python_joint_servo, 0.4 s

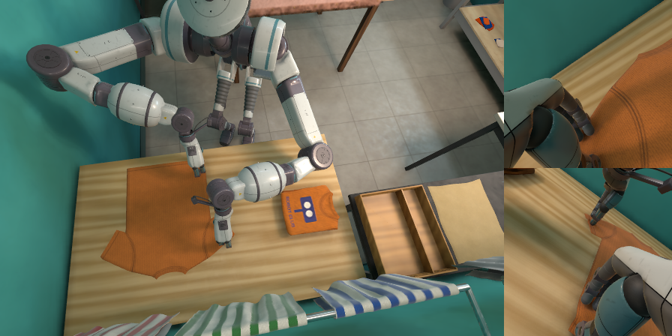R joints -36 142 64 136 49 -64 88, 579 -1 802, 0 -1 -100, 92 40 0, 27, tips 21 33 154, 30 81 155, 6 81 155. L joints 100 39 -60 103 35 -96 72, 843 188 801, 0 0 -100, -91 -40 0, 31, tips 21 -32 153, 30 -82 155, 6 -83 154. Torso joints 269. Base. Camera 885 291 1814, -33 -5 -94, -24 97 3
right.servo_j([-0.635, 2.479, 1.118, 2.377, 0.852, -1.111, 1.536])
right.gripper.move(0.027)
right.move_thumb(0.021, 0.033, 0.154)
right.move_index(0.030, 0.081, 0.155)
right.move_middle(0.006, 0.081, 0.155)
left.servo_j([1.737, 0.688, -1.043, 1.789, 0.615, -1.675, 1.252])
left.gripper.move(0.031)
left.move_thumb(0.021, -0.032, 0.153)
left.move_index(0.030, -0.082, 0.155)
left.move_middle(0.006, -0.083, 0.154)
torso.move(0.269)
base.move(0.000, 0.000, 0.000)

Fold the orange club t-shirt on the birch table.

right.servo_j([-0.641, 2.485, 1.115, 2.361, 0.850, -1.103, 1.532])
right.gripper.move(0.010)
right.move_thumb(0.022, 0.042, 0.154)
right.move_index(0.030, 0.070, 0.155)
right.move_middle(0.006, 0.072, 0.155)
left.servo_j([1.735, 0.688, -1.046, 1.787, 0.611, -1.671, 1.253])
left.gripper.move(0.018)
left.move_thumb(0.021, -0.039, 0.153)
left.move_index(0.030, -0.074, 0.155)
left.move_middle(0.006, -0.077, 0.154)
